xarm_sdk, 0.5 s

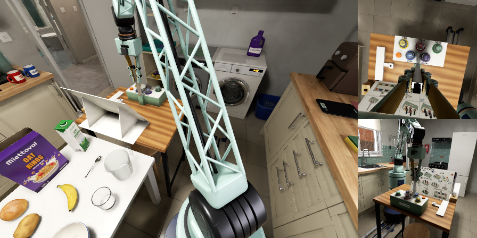R 851 -248 217, 0 0 -100, -91 -42 0, 21. Base. Camera 39 152 659, 52 -51 -69, -70 -71 0
arm.set_servo_cartesian([850.7, -247.7, 216.6, -179.9, 0.1, -65.0])
arm.set_gripper_position(100)
base.move(0.0, 0.0, 0.0)

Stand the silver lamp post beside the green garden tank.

arm.set_servo_cartesian([850.8, -247.8, 203.6, -179.8, 0.1, -65.0])
arm.set_gripper_position(55)
